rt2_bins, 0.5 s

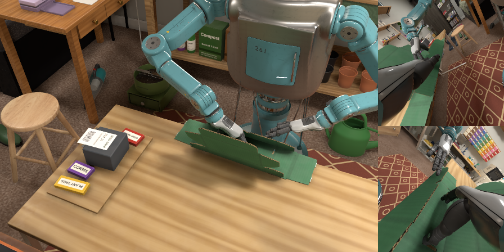R 479 -33 731, 1 2 -100, 8 100 3, 96, tips 16 -12 122, 21 104 125, 2 109 125. L 364 160 721, 8 -16 -98, -41 89 -18, 30, tips 55 -104 75, 27 -144 96, 10 -154 102. Base. Camera 1398 247 1728, -66 -32 -68, -42 91 -2

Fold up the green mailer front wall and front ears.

0 128 128 128 128 128 128 22 128 128 128 128 128 128 130 126 128 135 129 126 136 132 128 169 128 128 128 128 128 128 126 128 127 128 128 128
